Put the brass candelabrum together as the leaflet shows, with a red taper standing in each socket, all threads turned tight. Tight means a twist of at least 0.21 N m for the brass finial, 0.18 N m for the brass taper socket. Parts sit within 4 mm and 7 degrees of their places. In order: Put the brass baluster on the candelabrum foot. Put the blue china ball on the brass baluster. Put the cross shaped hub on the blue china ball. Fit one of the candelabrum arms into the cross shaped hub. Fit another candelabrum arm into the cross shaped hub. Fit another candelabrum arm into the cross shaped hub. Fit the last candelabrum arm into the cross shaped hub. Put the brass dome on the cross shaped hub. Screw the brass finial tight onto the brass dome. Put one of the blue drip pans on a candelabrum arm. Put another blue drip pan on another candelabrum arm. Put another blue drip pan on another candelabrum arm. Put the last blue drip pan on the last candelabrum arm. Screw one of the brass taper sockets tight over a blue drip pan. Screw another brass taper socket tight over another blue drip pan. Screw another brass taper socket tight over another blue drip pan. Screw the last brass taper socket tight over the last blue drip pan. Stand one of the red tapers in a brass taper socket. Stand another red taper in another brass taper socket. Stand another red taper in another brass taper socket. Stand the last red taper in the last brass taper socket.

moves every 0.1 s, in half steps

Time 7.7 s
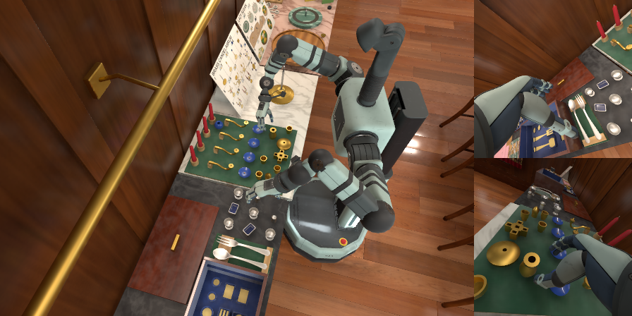C555 R527810513534590474440500420054t513506605i520573605m505572605r492534556e542709533 L513745381501600500600499496081t513510603i518411604m503411605r489410602e590711349

R502500504
hold
hold
R512518496
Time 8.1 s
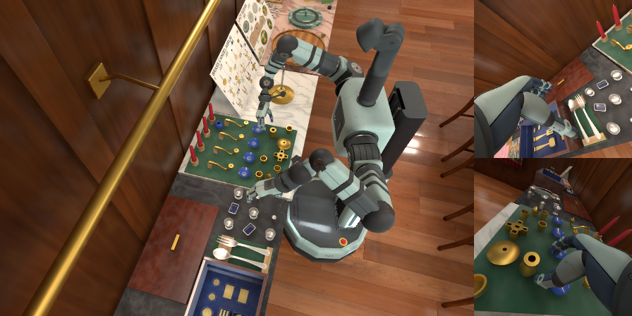C555 R527810513534590474440500420054t513506605i520573605m505572605r492534556e542709533 L514744381501600500600499496081t513510603i518411604m503411605r489410602e591711349

R520540492500498498500
R524554488
R524556486
R520544490
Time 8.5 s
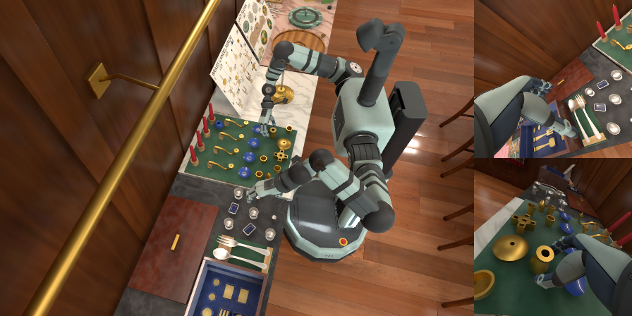C555 R531820510535590474441500420054t513506605i520573605m505572605r492534556e539718533 L514744381501600500600499496081t513510603i518411604m503411605r489410602e591711349

R514528494
R508514496
hold
hold
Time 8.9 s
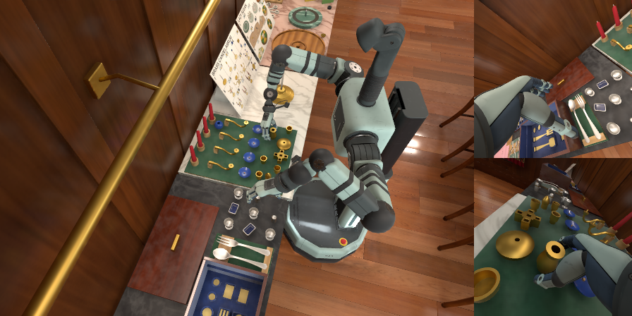C555 R533824509535590474441500420054t513506605i520573605m505572605r492534556e538721533 L514744381501600500600499496081t513510603i518411604m503411605r489410602e591711349

hold
R502502502500502500500t500503500i500496500m500496500
R504504500t500505500i500495500m500495500
Ri500495500m500495500
R502500500t500504500i500495500m500495500
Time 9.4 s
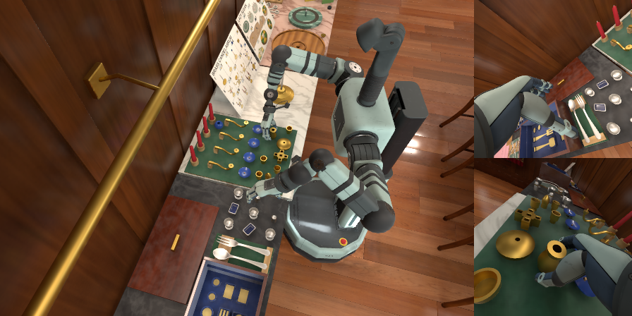C555 R533825509535590474440501420046t513510605i520568605m505568605r492534556e538721533 L514744381501600500600499496081t513510603i518411604m503411605r489410602e591711349

Rt500504500i500495500m500495500
Rt500504500i500495500m500495500
Rt500504500i500495500m500495500
Rt500504500i500495500m500495500
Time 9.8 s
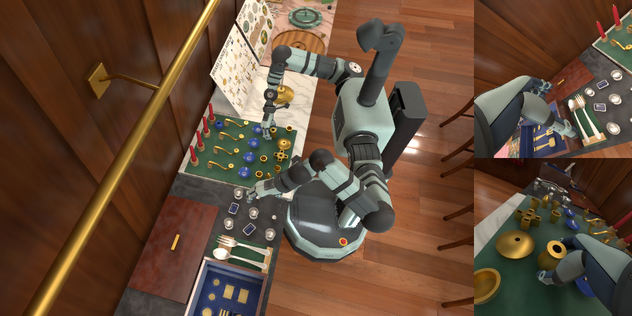C555 R533825509535590474440500420036t513514605i520563605m505563606r492534556e538721533 L514744381501600500600499496081t513510603i518411604m503411605r489410602e591711349

Rt500504500i501500500m500500499
Ri500498499m500498499
Rt501512498i499494499m500494498r500500498
Rt501519495i499490498m500490497
Rt502521495i499489498m500489497r500500497
Rt502521494i499488497m500488496
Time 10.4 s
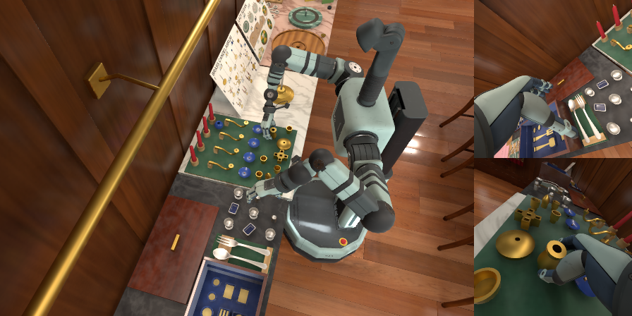C555 R533825509535590474440501420031t513517604i520561605m505561605r492534554e538722533 L514744381501600500600499496081t513510603i518411604m503411605r489410602e591711349

Rr500500498
Rm500489497r500500498e506492524
Rr500500498e514484550
R502498502e520484562
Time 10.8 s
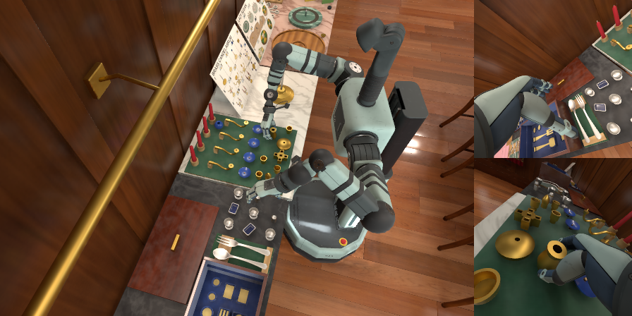C555 R533825509535590474440500420031t513517604i520560605m505560605r492534551e539720538 L514744381501600500600499496081t513510603i518411604m503411605r489410602e591711349

Rr500500498e522490562
Re524494562
Re526498562
R502488502r500501498e524490546
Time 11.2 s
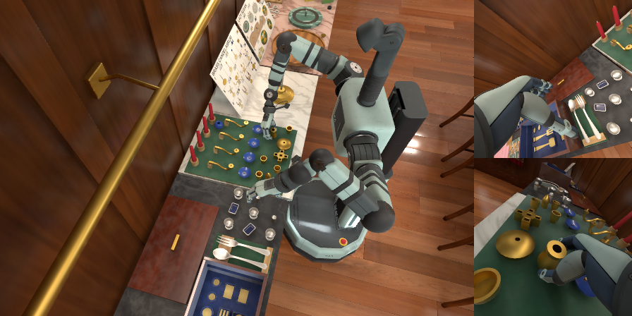C555 R533825509535590474440500420031t513517604i521560605m505560605r492534549e544718552 L514744381501600500600499496081t513510603i518411604m503411605r489410602e591711349

R502470502e518476518
R510442506500496500500e522450502
R518414514500490500500e536426498
R530400528498484500500r500501499e550416502
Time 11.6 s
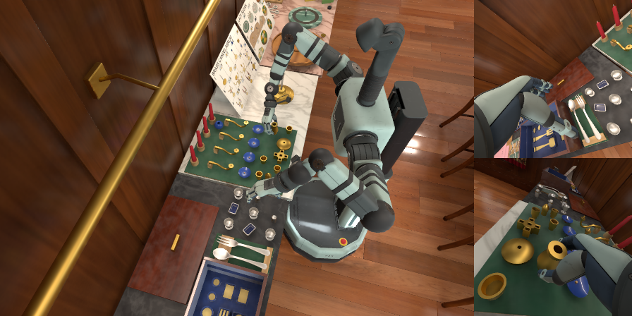C555 R535814511536590476443500418031t513517604i521560605m505560605r492535548e550707554 L514744381501600500600499496081t513510603i518411604m503411605r489410602e591711349

R542400544498476500500
R548408560500470500500
R551416570500466500500
R547424580500466498500
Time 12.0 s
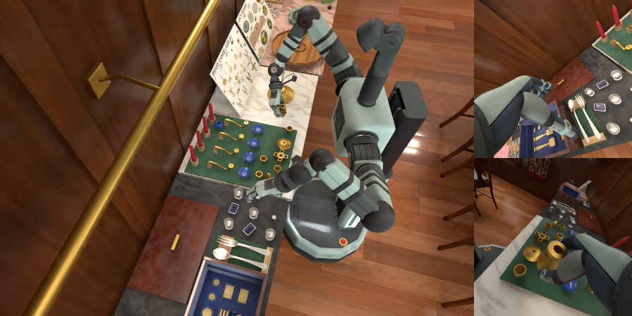C555 R544794523539591483461500408031t513517604i521560605m505560605r491536547e564690555 L514744381501600500600499496081t513510603i518411604m503411605r489410602e591711349

R545432588500466498500
R539438596500470498500
R533444602500474498500
R525450608500480500500
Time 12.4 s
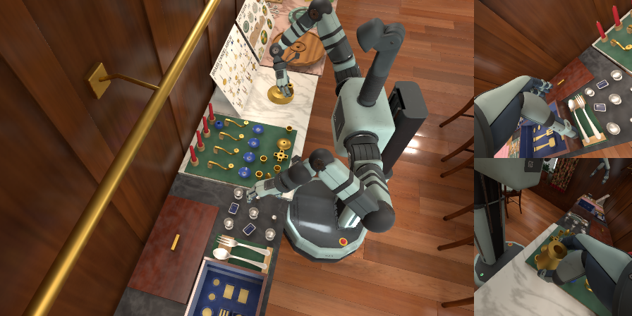C555 R552780543542590492482500402031t513517604i521560605m505560605r491536547e574684556 L514744381501600500600499496081t513510603i518411604m503411605r489410602e590711349

R517456612500488500500t503521494
R507466616500494498500
R497474618
R487484614
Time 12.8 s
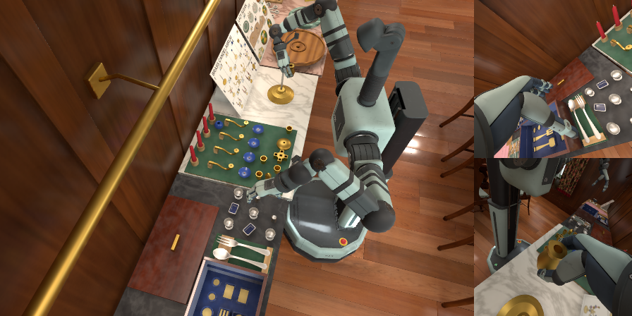C555 R553772568542590494488499401031t513517604i521560605m505560605r491536547e581688568 L514744381501600500600499496081t513510603i518411604m503411605r489410602e590711349

R479494602
R481506576e498552542
R484516544
R492514518
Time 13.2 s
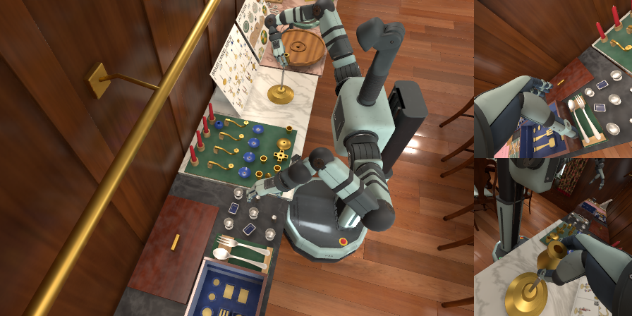C555 R548773586543590494488499401031t514517604i521560605m505560605r492536547e582699578 L514744381501600500600499496081t513510603i518411604m503411605r489410602e590711349

hold
hold
hold
hold
